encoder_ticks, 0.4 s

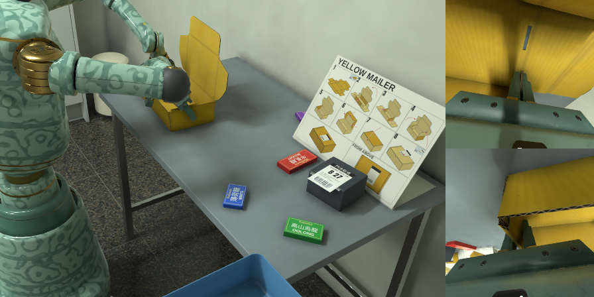R joints 94 28 -106 108 73 -92 116, 540 -110 44, 51 -8 -86, -2 99 -10, 13. L joints 108 25 -125 95 91 -61 94, 566 138 17, 29 0 -96, 0 100 0, 2. Torso joints 254. Base. Camera -31 -1387 864, 40 73 -56, 89 -46 3
3123,2363,837,3282,2882,1001,3370,13,3272,2333,628,3124,3081,1353,3119,2,254,0,0,2048

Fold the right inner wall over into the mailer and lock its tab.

3123,2347,827,3268,2897,975,3387,23,3273,2334,630,3124,3091,1352,3111,0,253,0,0,2048
